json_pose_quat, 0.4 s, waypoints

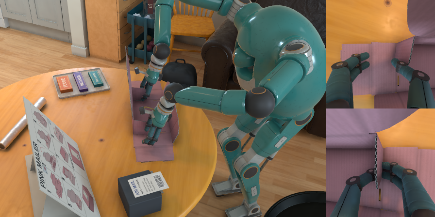R 558 -110 19, 36 7 -93, -10 -99 -11, 0, tips 0 -6 144, 12 9 145, -12 7 141. L 612 172 46, 35 -20 -92, -24 -96 12, 49, tips 0 33 145, 12 -33 147, -12 -33 147. Base. Camera 892 1186 970, -25 -76 -60, -96 29 4
{"right": {"position": [0.558, -0.110, 0.019], "rotation": [0.046, -0.980, 0.061, -0.183], "gripper": 0.000, "thumb": [0.000, -0.006, 0.144], "index": [0.012, 0.009, 0.145], "middle": [-0.012, 0.007, 0.141]}, "left": {"position": [0.612, 0.172, 0.046], "rotation": [0.083, 0.973, -0.105, 0.188], "gripper": 0.049, "thumb": [0.000, 0.033, 0.145], "index": [0.012, -0.033, 0.147], "middle": [-0.012, -0.033, 0.147]}, "base": [0.000, 0.000, 0.000]}

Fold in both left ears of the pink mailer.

{"right": {"position": [0.555, -0.114, -0.002], "rotation": [0.042, -0.982, 0.062, -0.174], "thumb": [0.000, 0.005, 0.139], "index": [0.012, 0.001, 0.142], "middle": [-0.012, 0.005, 0.143]}, "left": {"position": [0.600, 0.169, 0.051], "rotation": [0.078, 0.974, -0.106, 0.183], "gripper": 0.052, "thumb": [0.000, 0.036, 0.146]}}
